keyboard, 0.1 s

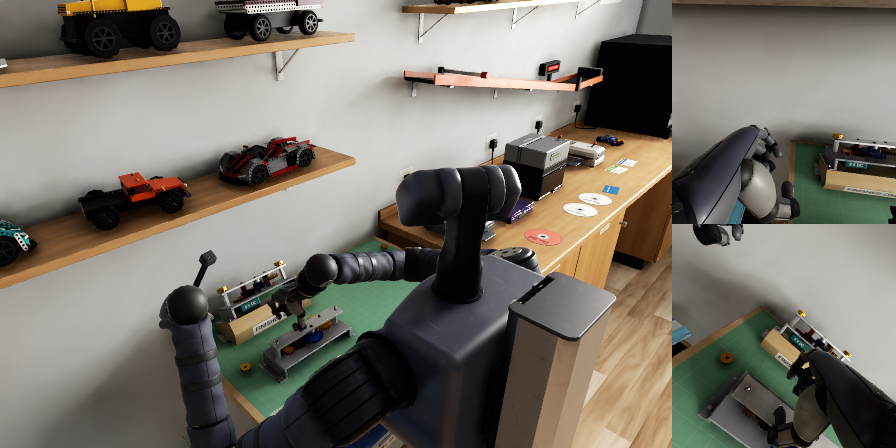R -139 750 934, -2 100 -1, -75 -1 67, 27, tips 16 18 106, 16 76 108, 6 44 74, -10 40 65, -22 39 59. L -326 656 856, 24 79 56, 92 0 -39, 22, tips 16 -21 106, 17 -72 108, 6 -43 74, -10 -41 66, -21 -39 59. Base. Camera 848, -1 45 89, 100 3 0

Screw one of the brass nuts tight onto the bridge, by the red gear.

R> a20 f3 s10 q3
